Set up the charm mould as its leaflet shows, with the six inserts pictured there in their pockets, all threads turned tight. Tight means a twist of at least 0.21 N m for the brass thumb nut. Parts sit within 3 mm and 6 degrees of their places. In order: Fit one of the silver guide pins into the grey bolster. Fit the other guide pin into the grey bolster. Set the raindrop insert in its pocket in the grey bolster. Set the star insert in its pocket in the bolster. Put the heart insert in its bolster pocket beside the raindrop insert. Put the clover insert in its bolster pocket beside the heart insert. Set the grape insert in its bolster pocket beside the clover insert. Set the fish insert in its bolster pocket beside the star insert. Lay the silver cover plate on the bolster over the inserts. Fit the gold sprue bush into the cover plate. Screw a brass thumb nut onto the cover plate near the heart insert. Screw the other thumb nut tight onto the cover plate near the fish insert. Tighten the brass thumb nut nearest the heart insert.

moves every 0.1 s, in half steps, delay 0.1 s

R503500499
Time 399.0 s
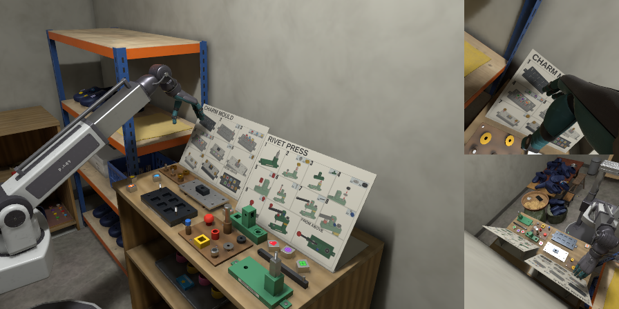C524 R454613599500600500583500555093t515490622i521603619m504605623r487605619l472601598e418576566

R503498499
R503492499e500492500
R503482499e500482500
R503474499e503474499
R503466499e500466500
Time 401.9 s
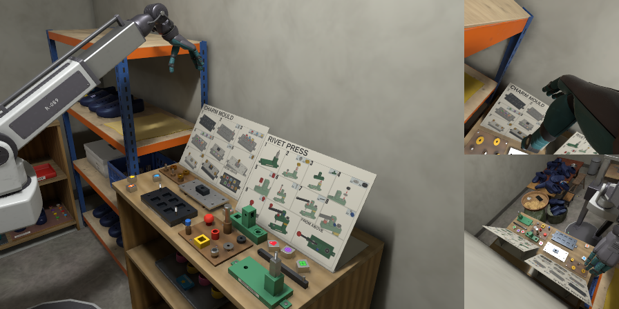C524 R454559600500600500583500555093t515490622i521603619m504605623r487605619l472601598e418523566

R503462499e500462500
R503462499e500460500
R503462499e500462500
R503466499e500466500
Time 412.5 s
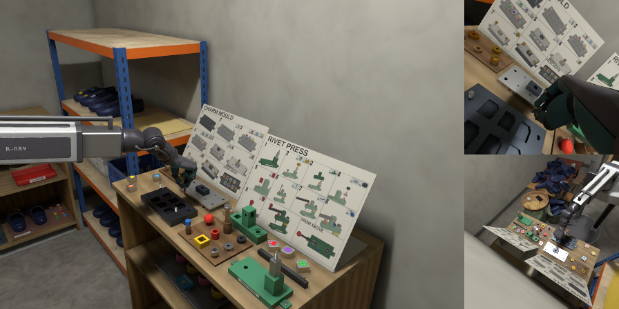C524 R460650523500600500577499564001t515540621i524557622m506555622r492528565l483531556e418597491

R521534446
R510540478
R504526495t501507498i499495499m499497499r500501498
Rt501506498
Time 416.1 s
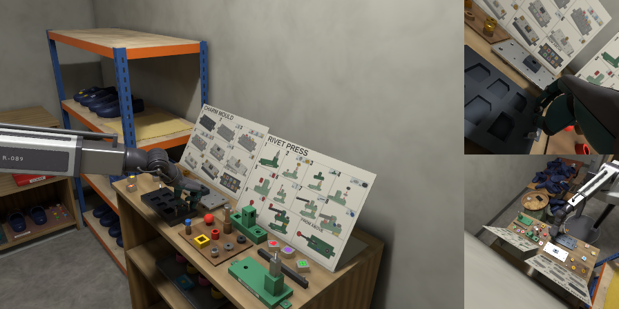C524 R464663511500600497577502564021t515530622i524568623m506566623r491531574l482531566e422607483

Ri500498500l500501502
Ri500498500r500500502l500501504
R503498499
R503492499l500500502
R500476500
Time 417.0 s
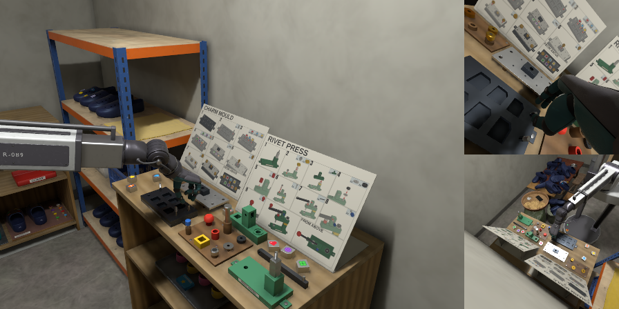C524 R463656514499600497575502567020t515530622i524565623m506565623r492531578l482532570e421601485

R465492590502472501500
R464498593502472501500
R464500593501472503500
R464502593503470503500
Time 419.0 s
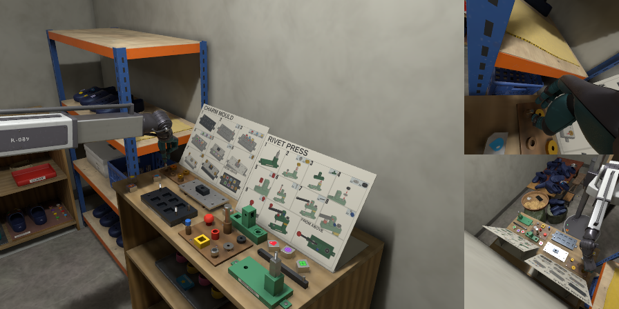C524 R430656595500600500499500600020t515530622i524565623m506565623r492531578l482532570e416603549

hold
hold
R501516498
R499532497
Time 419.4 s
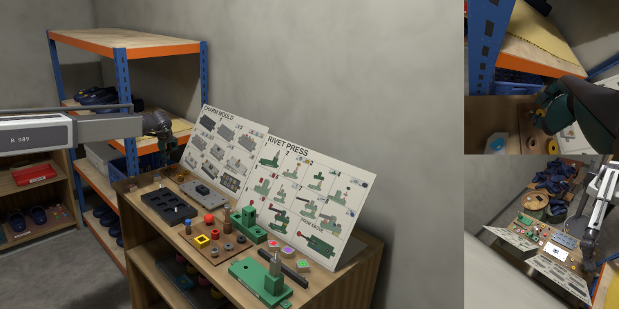C524 R430657595500600500499500600020t515530622i524565623m506565623r492531578l482532570e416603549

R499534497
R501528498
R501516498
hold
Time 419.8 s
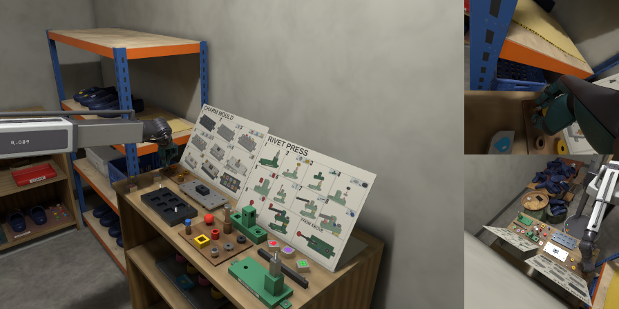C524 R429664595500600500499500600020t515530622i524565623m506565623r492531578l482532570e416609549

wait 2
Rt500504500i500496500m500497500
Rt500505500i500495499m500495500
Rt500505500i500495499
Rt500505500m500495500
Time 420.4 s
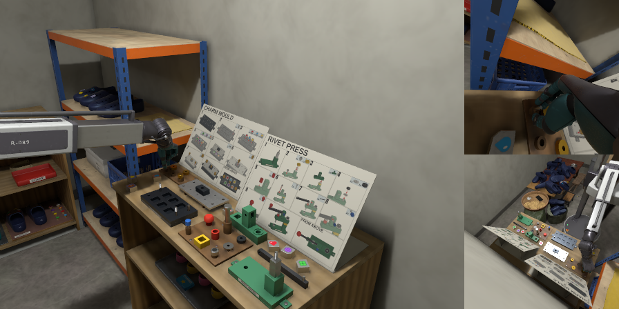C524 R429664595500600500499500600012t515534622i524561622m506561623r492531578l482532570e416609549

Rt500504500m500495500
Rt500504500
Rt500502500
hold
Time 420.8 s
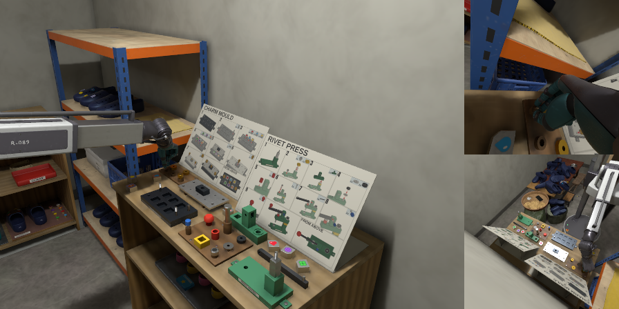C524 R429664595500600500499500600005t515538622i524559622m506557623r492531578l482532570e416609549

hold
Rt500504498i500503500m500498499
Rt500508497i499501500m500497498r500499496l501499497
Rt500506498i499501500m500497499
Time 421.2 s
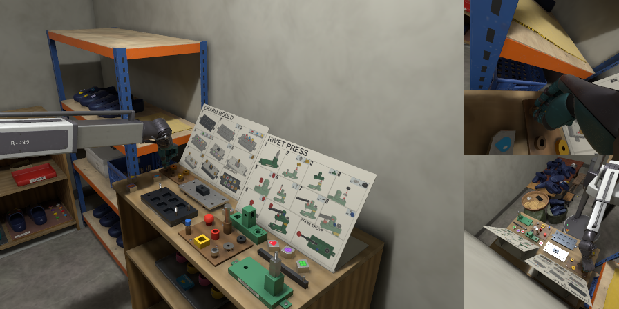C524 R429664595500600500499500600003t516540622i524561622m506556623r492531578l482532570e416609549

R503490499r500499496l502499496
R503474499t500504499i500498500r500499496l502499496
R501460485t500505498i500497500m500497499r500499496
R498452463i499496499r500499496l501499496
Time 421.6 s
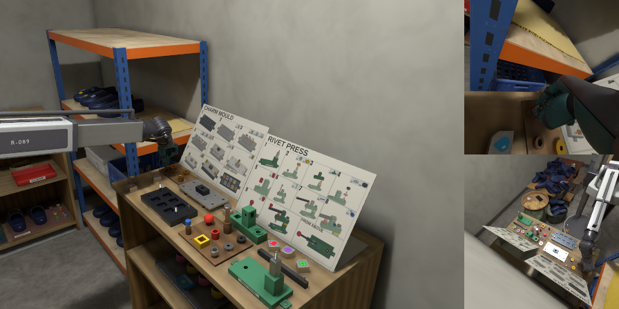C524 R429661595500600500499500600001t516542621i523562623m506554622r492530574l483531566e416607549

R496458437t500505498i499495499r500499496l501500497
R495476416r500499496l501500497
R494490405t500507497i499495499m500498499r500499496l501500497
R494498401t500508497i499494499r500499496l500500498
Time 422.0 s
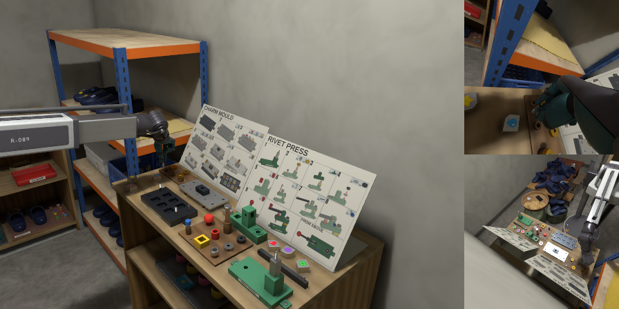C524 R428653579500600500500500600000t516543621i523562623m506553622r492529569l484530560e413600532

R494500401m499497499r500500496l500500498
R493500403t501509497i499493499l500501499
R493500403r500500497l500501499
R494502401t501507497i499496499m500499500r500500497
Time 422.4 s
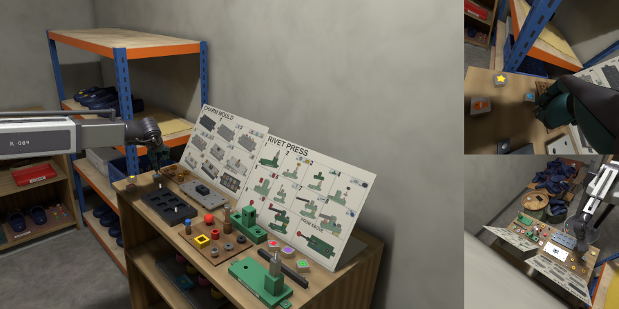C524 R426653561500600500500500600000t515543621i523561623m506551621r492528566l483530558e410599517

R493504403t502505498m501502501r500501498
R494508407t501503499i500498500m501503502l501500501
R497518429t501501500m501504502r499501501l501500503
R500530464t501500500i500498500r499501503l501500505
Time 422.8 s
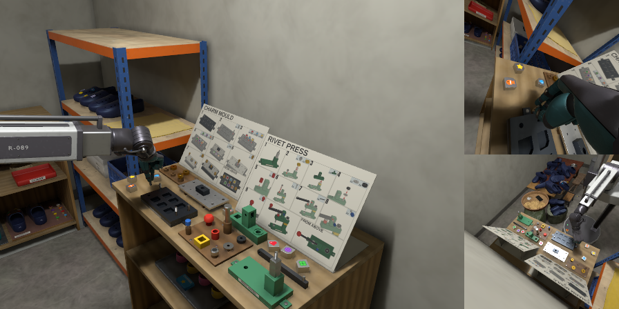C524 R424653539501600501500499600000t515543621i524562623m506551622r492529564l483531557e406600498

R502528488t501500500i499499500r499501504l500500506
R503514497t501500500r500501504l500500506
Rt500499500r500500504l500501505
Ri500499500m500501500r500500503l500501505
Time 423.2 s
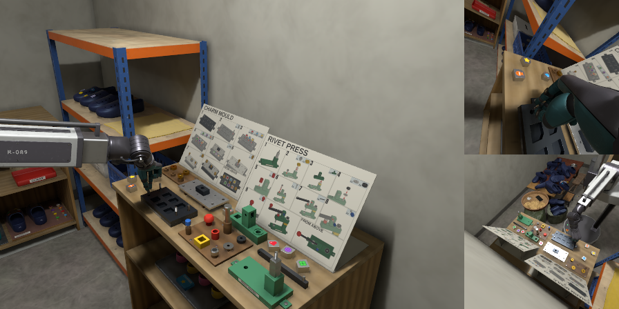C524 R424658534500600500499500600000t516543621i524563623m506552622r492530571l483531563e406603495

Rr500500503
Rt500502499
Rt500497500i500493498m500505501r499501503l500501504
Ri499491498m500506501
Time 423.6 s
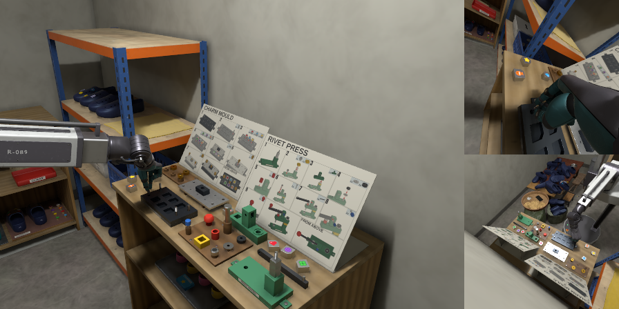C524 R424658534500600500499500600000t516542621i524563623m506552622r492530575l482532567e406603495

Ri499491498r500501502
R503502499502500505500i499493498m500504501
R504506499505500510500m500500501l500500501
R507508498506500515500t500502500i499498499m500498500
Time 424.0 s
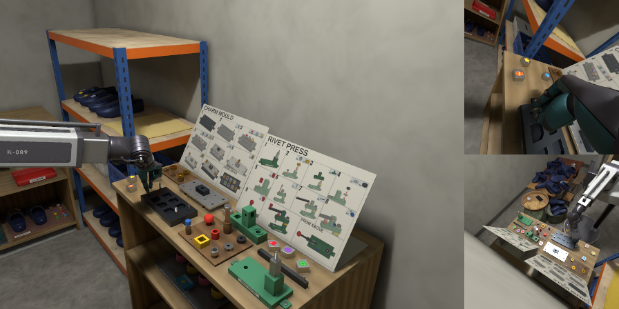C524 R424658534499600500499500600004t515538622i524554621m506558623r492531578l482532570e407604494

R507506498506500515500i499499500
R507508498504500512500i500501500m500497499
R504510499i500501500
R503514499t500502500i500502501m500497499
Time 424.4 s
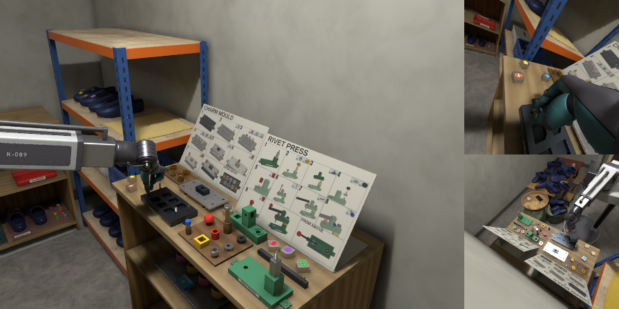C524 R425660534489599505500495600002t515538622i523553621m506558624r492531578l482532570e412607493

R500518500t500503500
R500514500i501502501
hold
Rt500504499m500497499
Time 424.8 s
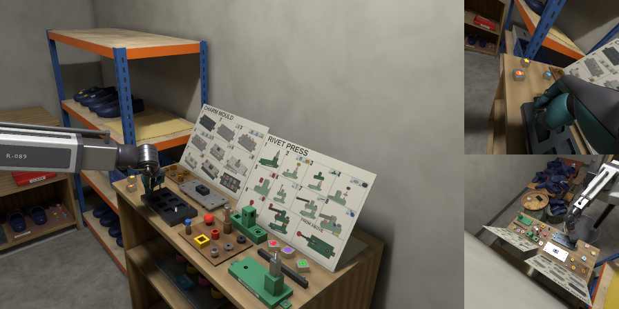C524 R425663534489599505500495600003t515538623i523555621m506557623r492531578l482532570e412609493

Ri500501500
R502500501t500503498
Rt500503498
hold
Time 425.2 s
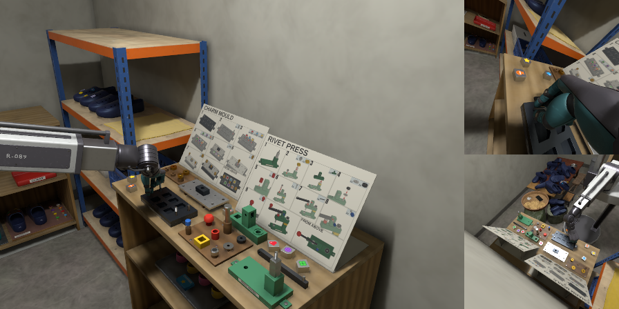C524 R425663534489599505500495600003t515539623i524557622m506557623r492531578l482532570e412609493

hold
Rm500497498
R501500498501500498500t500504499
R500498500498500489500
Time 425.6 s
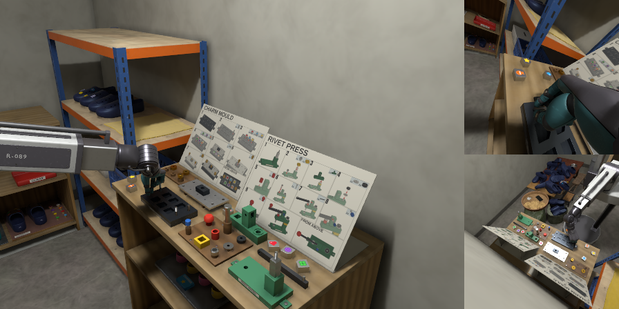C524 R425663534489599505500495600003t515539622i524557622m506556623r492531578l482532570e412609493

R497496503493500477500t499504499
R494496504492500468500i499499500
R494498504493500466500
R495500502493500466500
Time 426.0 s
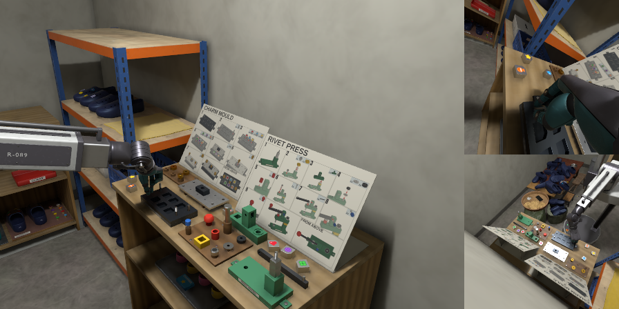C524 R424662535504600501499499600003t515539622i524557622m507556623r492531578l482532570e405607494

R495500502493500466500m499497499
R497498503495500477500
hold
Ri500498499
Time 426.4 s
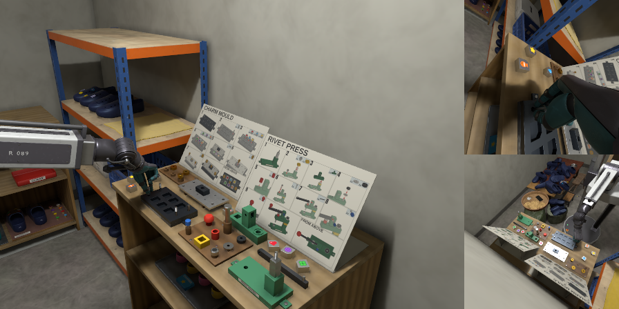C524 R424662535527596496500504600003t515539622i523557622m506556623r492531578l482532570e394606496

Rt500504498
hold
hold
hold
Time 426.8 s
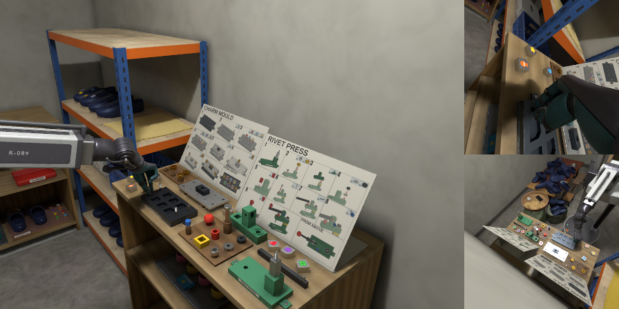C524 R424662535527596496500504600002t515539622i524557621m506556623r492531578l482532570e394606496

Rm501497499
R500502500i500498499
Ri500497499
R502502501
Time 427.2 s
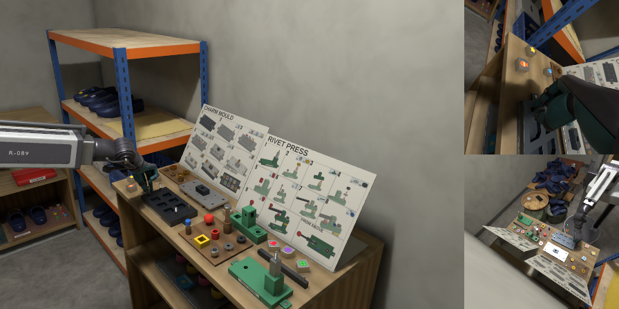C524 R424662535527596496500504600002t515539622i524556621m507556623r492531578l482532570e394606496

Ri499497499
Ri499495498
Rt500505499i498494498
Ri498493498
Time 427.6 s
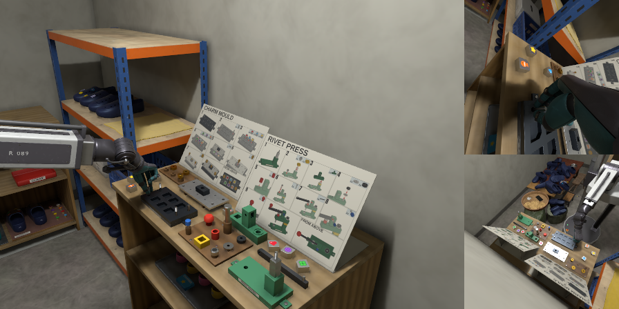C524 R424662535527596496500504600002t515538622i524555621m507556623r492531578l482532570e394606496

R501502498i498492497m499498499
R501504498i498491496
R502506501t501507498i498491496
R502508501t502508498i498492497
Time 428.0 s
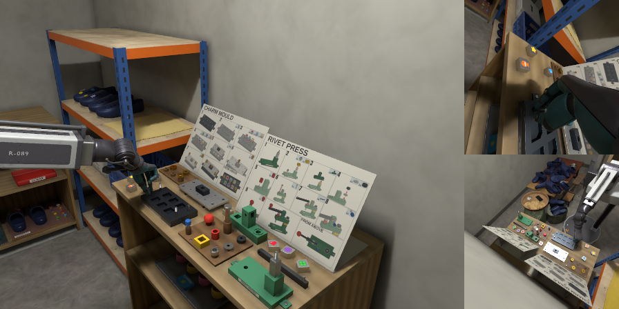C524 R424663535527596496500504600001t513537623i523551619m506556623r492531578l482532570e393606496

R502508501
R503508499t503509498
Rt504509497
Rm500498500
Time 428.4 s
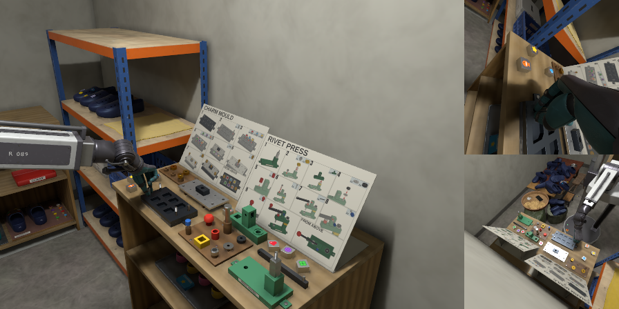C524 R423664535527596496500504600000t513537623i522548618m506556623r492531578l482532570e393607496

Rt504509496i500496498
Rt504509496
R504502499t504509497
R502500501t504508497i499498499m500496498
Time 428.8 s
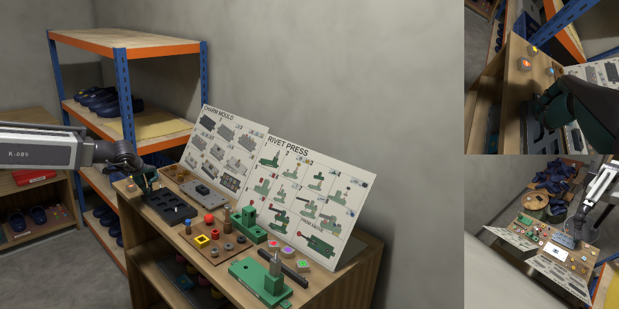C524 R423664535527596496500504600000t514540622i522546618m506558624r492531578l482532570e393607496

R501498503t502506499i501505503
R499498502t501501500i502509504m500495497
Rt500499500i502510504
R501500503m500494497
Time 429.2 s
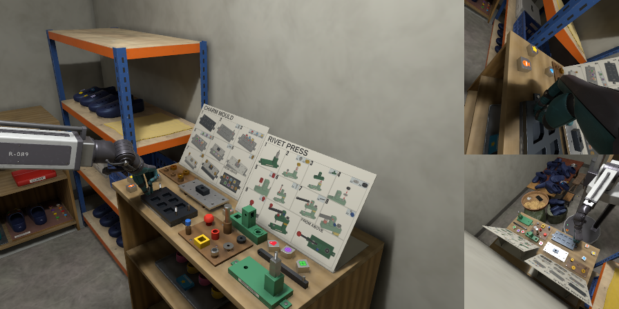C524 R423664535527596496500504600000t514540622i522547619m506559624r492531578l482532570e393607496

Ri501508502m500494497
Ri501509502m500494497
Ri501510503m500493497
Ri501511503
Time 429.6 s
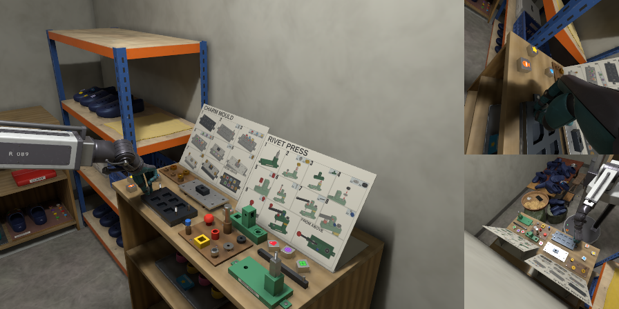C524 R423664536527596496500504600000t515539622i523551620m506558623r492531578l482532570e393607496

Ri502512503
hold
Ri501510502m500493497
Ri499500500m500499500
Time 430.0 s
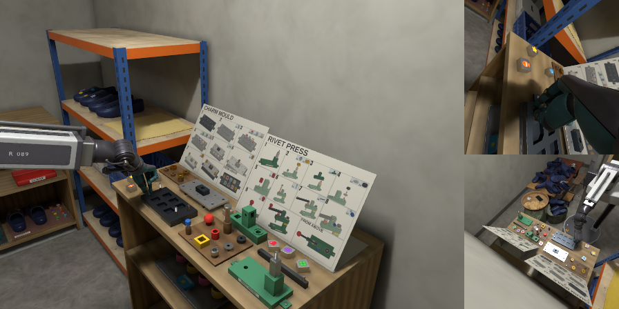C524 R423664536527596496500504600003t515539622i525561623m506553621r492531578l482532570e393607496

Ri499495499m500504502
R501502496i500493499m500505502
Ri500495499
R501504498i500496499
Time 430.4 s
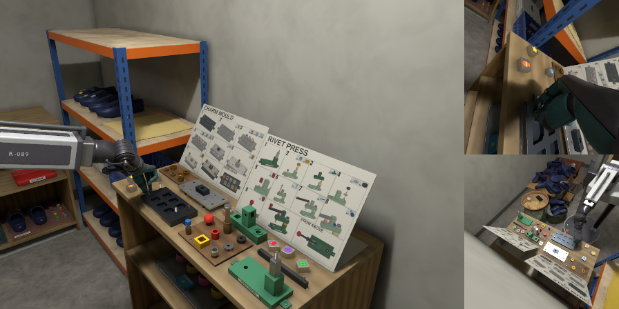C524 R423664535527596496500504600003t515539622i524560622m506554622r492531578l482532570e393607496

R502504501i499497499
Ri499497499
Rt501502500i499497499
Ri499495499
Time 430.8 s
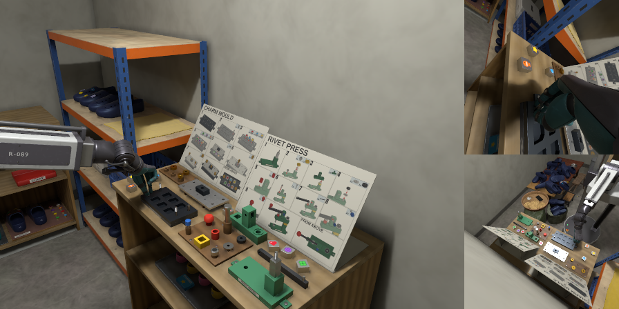C524 R423664536527596496500504600004t514538622i524558622m506556623r492531578l482532570e393608496

Rt501503500i499495499
R504502499499500510500i499496499
R506500500497500522500t501504499
R510500501495500528500t502505498i500498499
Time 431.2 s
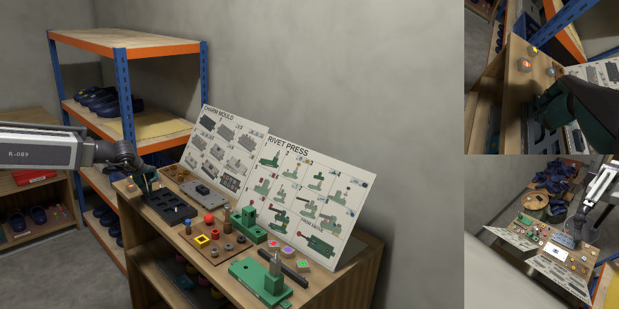C524 R423664535524597496500504600004t514537623i524556621m506556623r492531578l482532570e395607496

R510500501496500530500
R510500501496500530500t502505498
R510500501497500528500t502505498
R508500501497500520500
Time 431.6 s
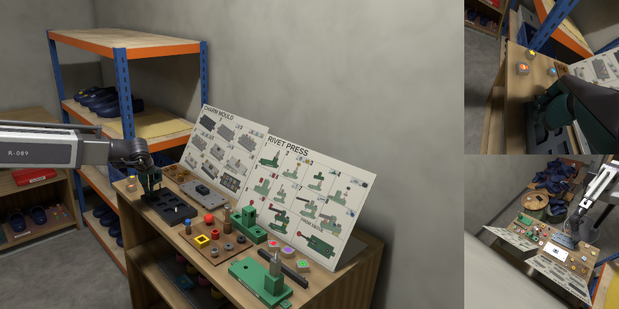C524 R424664536502600492498508600003t514537622i524556622m506556623r492531578l482532570e406607499

Rt502506498
hold
hold
R502502501i499497499m500501501
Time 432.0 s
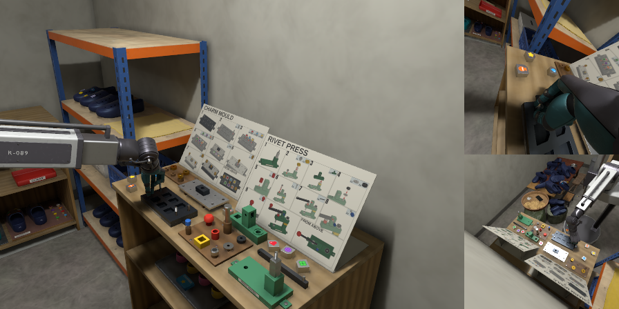C524 R424664536494599491497509600003t515538622i524557622m506556622r492531578l482532570e411607500

R504502499
R504502499t503506498
hold
Rm500502501
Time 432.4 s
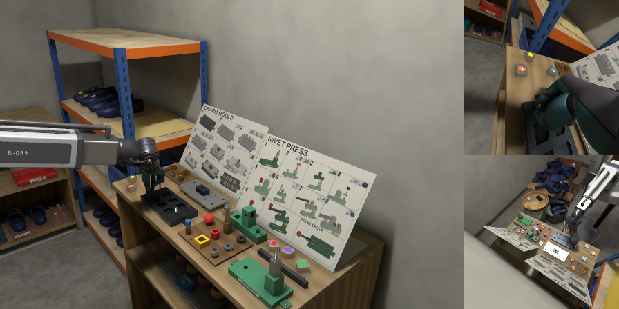C524 R425664536494599491497508600003t515539622i524557622m506555623r492531578l482532570e411607500

Ri498495499
Rt502502499i498499500m500506501
Rt502498499i498503501m500511501
R504502501t501494499i499505501m500514501
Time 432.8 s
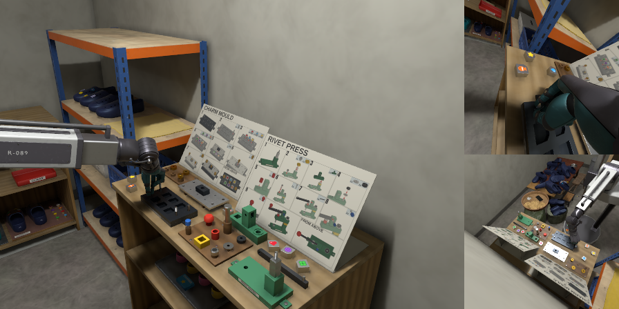C524 R425664536494599491497508600003t516538622i523558622m506556623r492531578l482532570e411607500

Rt500494499i500506501m501514501
Rt499494500m501511501
Rt499496501i501502500m501508501
Rt499498501m500506501
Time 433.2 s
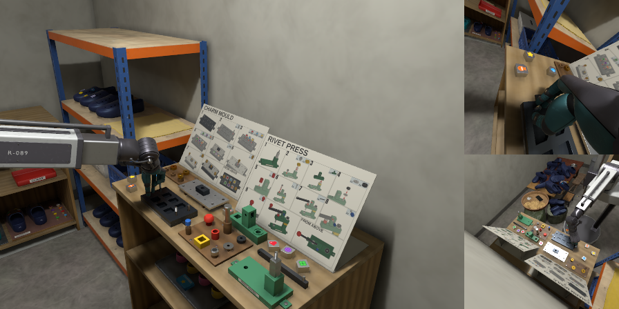C524 R425664536494599491497508600018t516532621i522564623m506567622r492531578l482532570e411607500

hold
Rt499500500m500504502
Rm500503502
Rm500502502
Rm500501502
hold
Rt500497500i500503500m500504501
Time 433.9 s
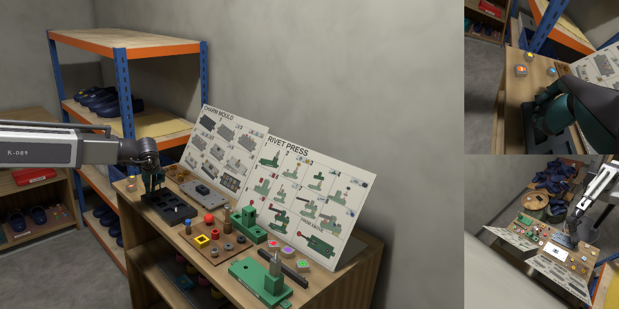C524 R425664536494599492497508600021t515530622i523565623m506568623r492531578l482532570e411607500

R501496498t500493500i500507500m500508501
R500486500t500490500i500509500m500513501
R501468503t500491500i500508500m500509500
R501456509502498501500m500502499
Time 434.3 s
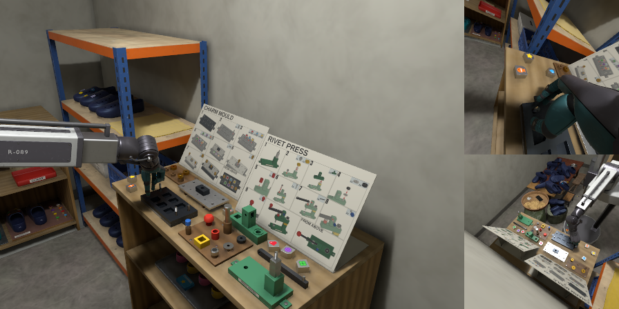C524 R425662536494599491498508600038t515522622i523573623m506578624r492531578l482532570e411606500

R500458538504490501500m500498499
R499470570504480499500
R498484586505474498500
R497494590507472498500
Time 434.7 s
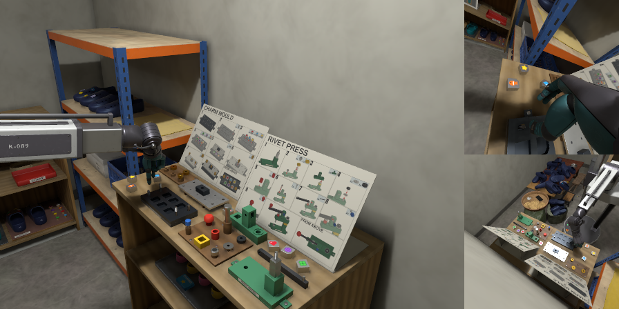C524 R424653547495600493487506599043t515519622i523576623m506577623r492531578l482532570e413599507

R499500590507472498500
R499502590507474498500
R498510586508474496500
R497520577508476496500
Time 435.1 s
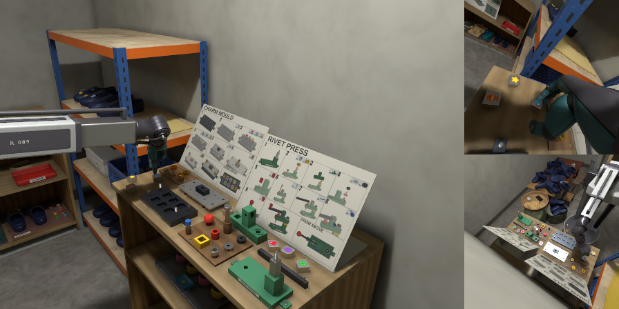C524 R424654567498600497467502594043t515518622i523576623m506577623r492531578l482532570e418600525

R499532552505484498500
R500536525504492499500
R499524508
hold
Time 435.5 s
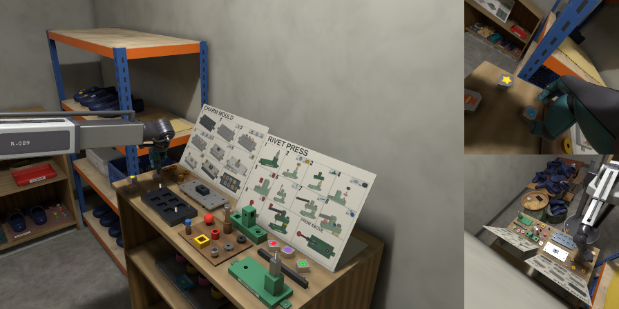C524 R423660577500600500457500590043t515518622i523576623m506577623r492531578l482532570e420606537

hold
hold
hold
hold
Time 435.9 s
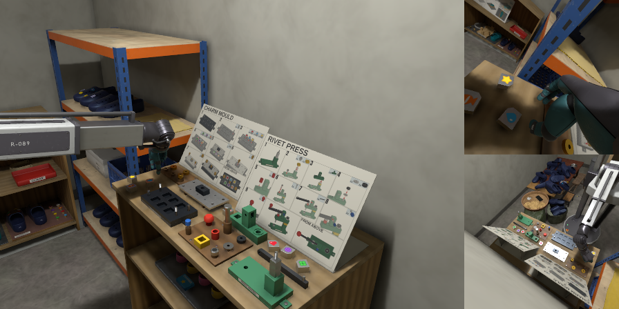C524 R423660577500600500457500590043t515518622i523576623m506577623r492531578l482532570e420607537

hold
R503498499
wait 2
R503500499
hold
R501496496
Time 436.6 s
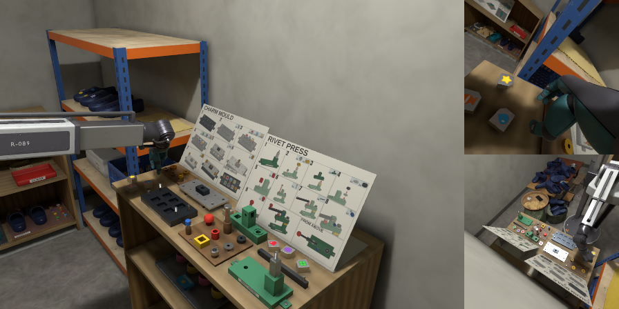C524 R423660577500600500457500590043t515518622i523576623m506577623r492531578l482532570e420606537

R496482486500502500500
R491470471500506500500
R481478449500508500500
R475498432500510500500
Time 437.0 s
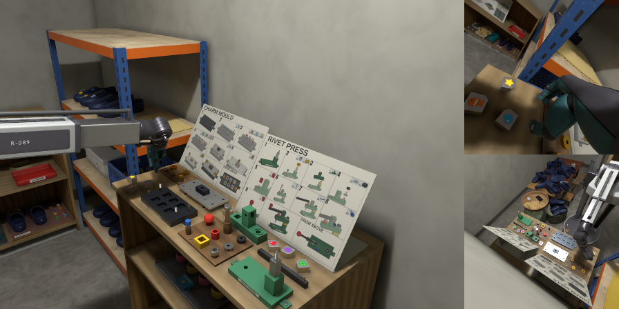C524 R422656573500600500460500591043t515518622i523576623m506577623r492531578l482532570e418603534

R480518447499508502500
R491530470497504501500
R498522489498502499500
hold
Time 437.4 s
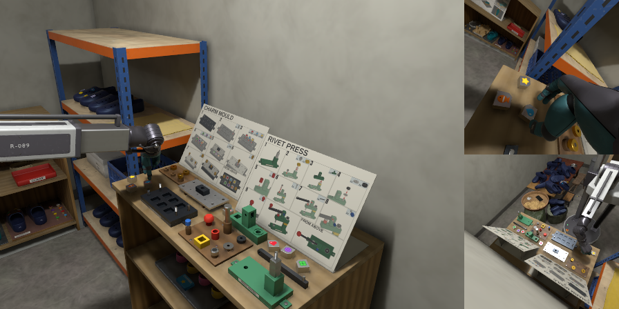C524 R418660563500600500464500593043t515518622i523576623m506577623r492531578l482532570e412606522

hold
R503500499
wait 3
R500518500
R500534500
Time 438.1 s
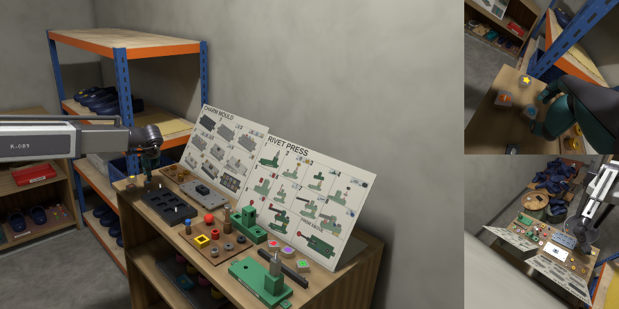C524 R418661563500600500464500593043t515518622i523576623m506577623r492531578l482532570e412607523

R502534501
R501528498
R501516498
hold
